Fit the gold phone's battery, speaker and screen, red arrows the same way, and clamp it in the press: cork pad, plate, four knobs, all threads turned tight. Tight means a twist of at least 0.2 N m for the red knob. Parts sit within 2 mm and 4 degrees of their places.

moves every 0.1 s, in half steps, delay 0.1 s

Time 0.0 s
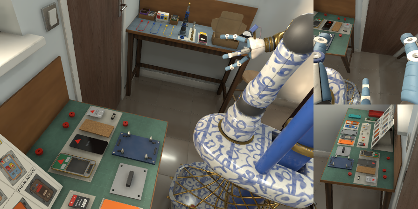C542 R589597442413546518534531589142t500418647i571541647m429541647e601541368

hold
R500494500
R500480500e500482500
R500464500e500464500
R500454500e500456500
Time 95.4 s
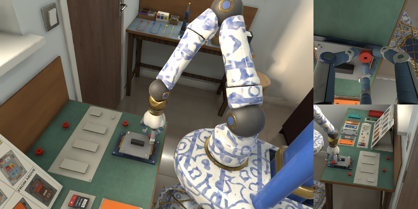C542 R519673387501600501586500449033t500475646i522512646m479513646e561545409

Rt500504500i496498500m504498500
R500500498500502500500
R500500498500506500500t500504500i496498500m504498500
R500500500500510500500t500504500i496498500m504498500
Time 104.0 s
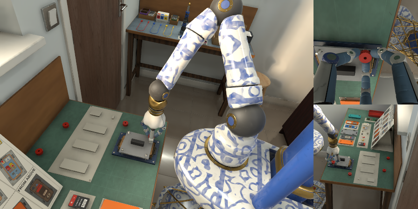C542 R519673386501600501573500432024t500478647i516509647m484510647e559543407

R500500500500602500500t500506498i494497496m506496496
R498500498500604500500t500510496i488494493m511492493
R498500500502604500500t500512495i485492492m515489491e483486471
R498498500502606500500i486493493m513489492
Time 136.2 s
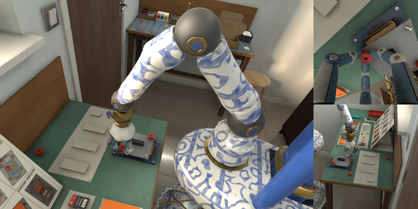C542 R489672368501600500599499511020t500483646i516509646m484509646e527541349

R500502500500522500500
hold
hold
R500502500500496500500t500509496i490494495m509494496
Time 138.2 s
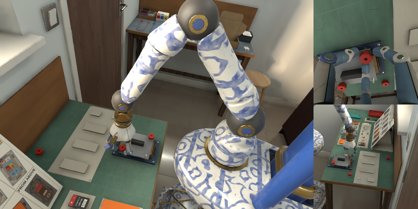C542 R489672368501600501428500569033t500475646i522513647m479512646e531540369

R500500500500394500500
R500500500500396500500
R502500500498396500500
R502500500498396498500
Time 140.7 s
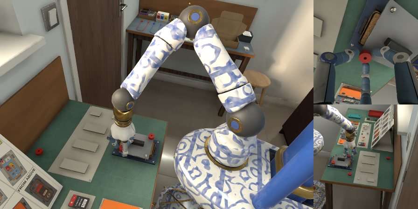C542 R489672369501600501597499477030t500477646i520512647m480511646e537555405

R500500500500506500500t500504500i495497500m504498500
R500498500500510500500t500504500i495497500m504498500
R500498500500520500500t500499500i495497500
R500500500500536500500t500501500i498499499m501499500
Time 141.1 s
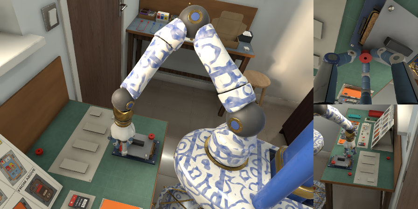C542 R489672369501600500595499468023t500480647i517509648m483510647e537555404

R500500498500564500500t500506498i492496496m506496497
R500500498500590500500t500511495i487494492m511492493e496482476
R500500498502602498500t500513494i483492491m514490492
R500500500500604498500
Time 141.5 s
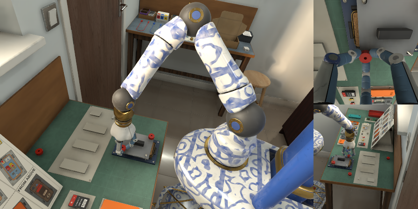C542 R489672369501600500559500419020t500481646i515508646m485510646e536551399

R498498498500604500500
R500498498502604500500t500511495i484493492
R500500500502604498500m512491493
R500498500500604498500
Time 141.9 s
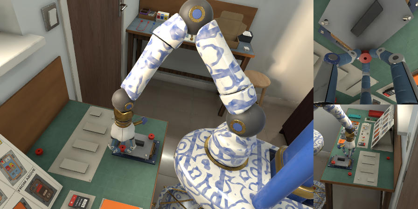C542 R489672369501600500485500401020t500481646i515508646m485509646e534546390

R500498500500604500500e495486468
R500500500502604500500
R500500500502604498500
R500500500500604498500
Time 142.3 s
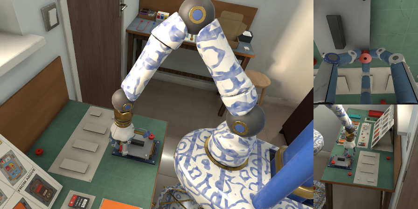C542 R489672369501600500425501433020t500481646i515508646m485509646e533544384

R500500500500604500500
R500500500502604500500
R500500500502604500500
R500500500500604500500
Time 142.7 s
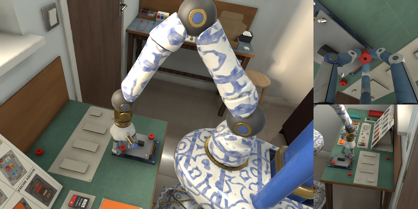C542 R489672369501600500401501516020t500481646i515508646m484509646e531541374

R502500498500604500500e495496472
R500500498500604500500i485494492m513490493
R500500500500604500500
R500500500502604498500
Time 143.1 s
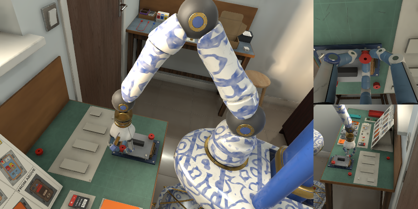C542 R489672368501600500435500576020t500482646i515509646m484509646e531540369

R502500498502604498500
R502500498500602500500
R502500500500602500500
R500500498502604500500
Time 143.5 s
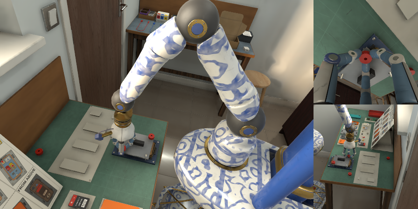C542 R489672368501600500517500599020t500482646i515509646m484509646e529540360

R500500498502604500500
R500500498500604500500e497502472
R500500498500604500500
R500500498502604500500
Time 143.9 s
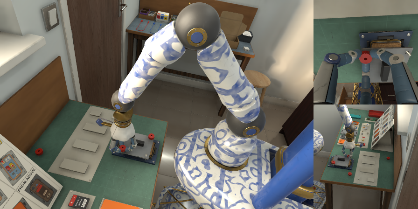C542 R489672368501600500576499565020t500482646i515509646m484510646e528540355

R500500498502604500500
R500500498502596500500
R500500498500558500500
R500500498500520502500
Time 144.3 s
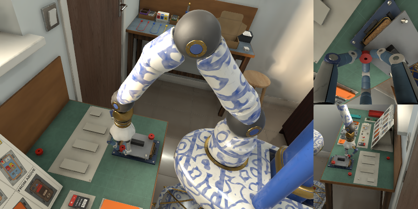C542 R489672368501600500600499496020t500482646i515509646m484510646e527542346

hold
hold
Rt500507497i488494494m510492494
R500502500500494500500t500502499i496498498m503497498
R500502500500484500500t500499500i501500500m499500500
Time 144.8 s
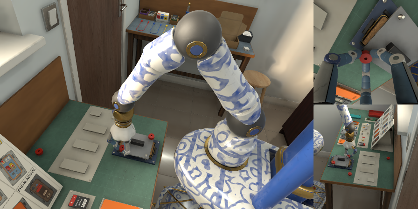C542 R489672368501600500600499494020t500482646i515509646m484510646e527542346

R500500500500470498500t500499500i501501500m499501500
R500500500500440498500t500498500i501501500m499501500
R500500500500410500500t500498500i502501500m498501500
R500500500498396500500t500496500i503501500m497502500e505492542
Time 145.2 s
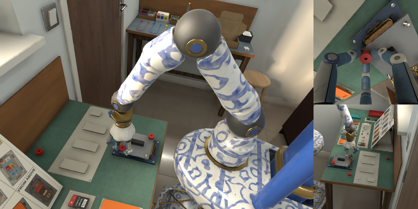C542 R489672368501600500598499519025t500480646i517511647m482511646e527541348

R500500500498394500500t500498500
R500500500500394500500t500498500i503501500
R502500500500394500500t500499500
R500498500498394500500t500498500m499500500
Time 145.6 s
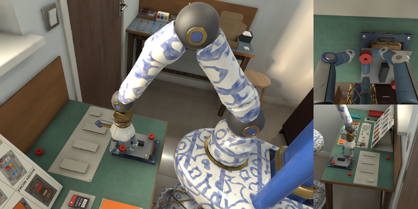C542 R489673368501600501546499589031t500477646i520512647m480512646e529540358

R500498500498396500500
R500500500500396500500
R500500500500396500500
R500500502498396500500e505504544
